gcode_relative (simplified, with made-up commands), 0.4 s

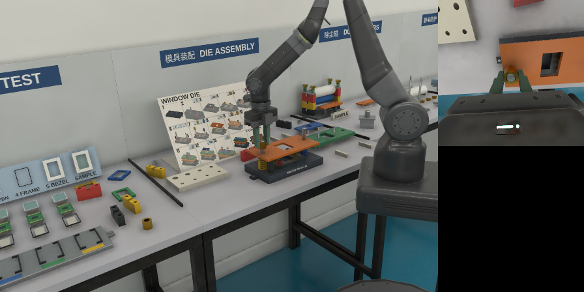R 495 -9 125, 0 0 -100, -58 -82 0, 30. Base. Camera 127 1200 600, 38 -86 -35, -92 -38 -7

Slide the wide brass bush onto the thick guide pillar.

G91 G1 X-0.3 Y0.1 Z-19.0 A0.0 B0.0 C0.0 S0.0
